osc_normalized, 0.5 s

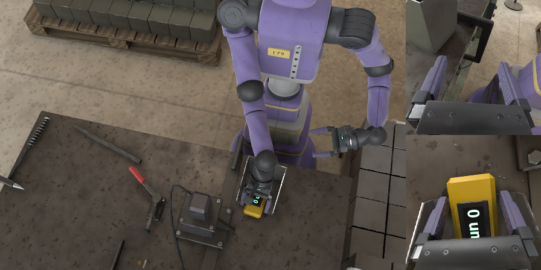R 460 -4 20, 51 -5 -86, -9 -100 0, 68. L 245 138 103, 24 -94 -25, -97 -26 3, 68. Camera 858 48 1310, -41 -19 -89, -27 96 -8

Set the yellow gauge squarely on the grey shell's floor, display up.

[-0.026, 0.000, 0.134, -0.001, -0.032, 0.000, -0.99, 0.000, 0.000, 0.000, 0.000, 0.000, 0.000, -1.00]
